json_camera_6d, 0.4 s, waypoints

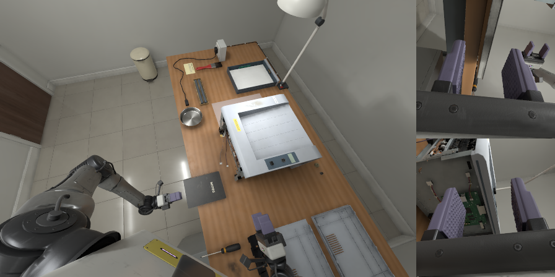R 186 285 496, -25 -88 39, 0 -41 -91, 55. L -161 315 759, 97 -24 11, 0 -40 -92, 45. Base. Head 24 66. Camera 826, 0 -41 -91
{"right": {"position": [0.186, 0.285, 0.496], "rotation": [-0.967, 0.231, -0.107, 0.004, -0.408, -0.913], "gripper": 0.055}, "left": {"position": [-0.161, 0.315, 0.759], "rotation": [-0.262, -0.884, 0.387, 0.003, -0.402, -0.916], "gripper": 0.045}, "base": [0.000, 0.000, 0.000], "head": [0.419, 1.152]}

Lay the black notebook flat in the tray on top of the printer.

{"right": {"position": [0.187, 0.284, 0.496], "rotation": [-0.967, 0.231, -0.107, 0.003, -0.408, -0.913], "gripper": 0.055}, "left": {"position": [-0.107, 0.301, 0.764], "rotation": [-0.245, -0.885, 0.396, 0.003, -0.410, -0.912], "gripper": 0.045}, "base": [0.000, 0.000, 0.000], "head": [0.418, 1.151]}
